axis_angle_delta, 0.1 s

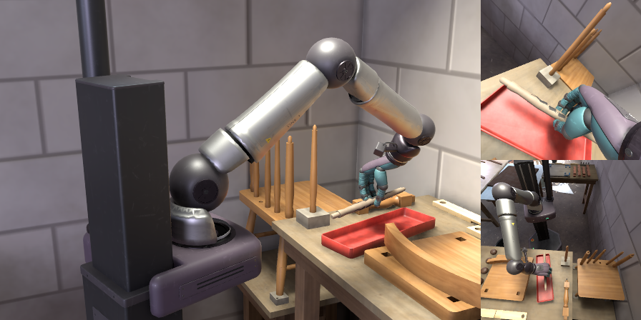R 610 -10 100, -1 0 -100, 8 100 0, 13, tips 14 33 124, 22 61 126, 4 60 125, -13 61 121, -28 57 109. Base. Camera -525 -822 595, 62 74 -27, 76 -65 -1

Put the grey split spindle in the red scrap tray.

position: 2.0 -1.8 -1.5; rotation: 0.11 0.98 0.18 5.6; gripper: 0.0; thumb: 0.1 1.0 -0.3; index: 0.0 -0.6 -0.2; middle: 0.0 -0.2 -0.1; ring: 0.0 -0.1 0.0; little: 0.0 0.0 0.0
base: 0.0 0.0 0.0
